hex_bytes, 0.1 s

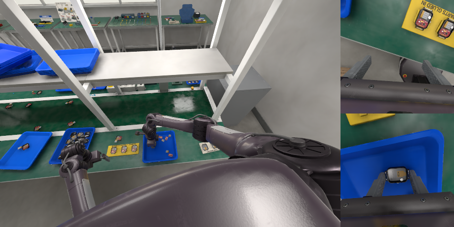R -122 800 313, 0 100 0, 1 0 100, 51. L -429 719 156, 0 100 0, 94 0 35, 110. Base. Camera 825, 0 81 59, 100 0 0

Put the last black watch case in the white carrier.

7F57F87328057F887192B800800800800800800000800800800
